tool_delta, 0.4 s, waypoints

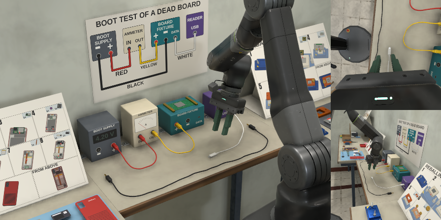R 160 862 1460, -25 94 -23, -68 0 73, 30. Camera 968, -1 47 88, 100 3 0

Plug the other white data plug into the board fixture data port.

R478513588495500514500
